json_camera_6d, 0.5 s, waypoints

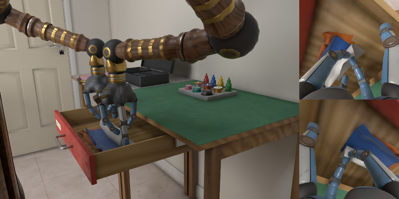R -106 111 950, 3 97 26, -26 -24 93, 195, tips 0 -116 177, 9 0 178, 0 136 163, -10 0 178. L -206 67 1127, 3 97 25, -26 -23 94, 195, tips 0 117 177, 9 0 178, 0 -138 162, -10 0 177. Base. Camera 1134, -3 -97 -26
{"right": {"position": [-0.106, 0.111, 0.950], "rotation": [-0.964, 0.100, -0.245, -0.262, -0.240, 0.935], "gripper": 0.195, "thumb": [0.000, -0.116, 0.177], "index": [0.009, 0.000, 0.178], "middle": [0.000, 0.136, 0.163], "ring": [-0.010, 0.000, 0.178]}, "left": {"position": [-0.206, 0.067, 1.127], "rotation": [-0.964, 0.098, -0.248, -0.264, -0.234, 0.936], "gripper": 0.195, "thumb": [0.000, 0.117, 0.177], "index": [0.009, 0.000, 0.178], "middle": [0.000, -0.138, 0.162], "ring": [-0.010, 0.000, 0.177]}, "base": [0.000, 0.000, 0.000]}

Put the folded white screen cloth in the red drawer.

{"right": {"position": [-0.123, 0.134, 0.946], "rotation": [-0.964, 0.099, -0.246, -0.263, -0.241, 0.934], "gripper": 0.195, "thumb": [0.000, -0.117, 0.178], "index": [0.004, 0.000, 0.174], "middle": [0.000, 0.136, 0.163], "ring": [-0.004, 0.000, 0.174]}, "left": {"position": [-0.223, 0.090, 1.123], "rotation": [-0.964, 0.097, -0.248, -0.265, -0.235, 0.935], "gripper": 0.195, "thumb": [0.000, 0.117, 0.177], "index": [0.003, 0.000, 0.175], "middle": [0.000, -0.139, 0.161], "ring": [-0.003, 0.000, 0.173]}, "base": [0.000, 0.000, 0.000]}
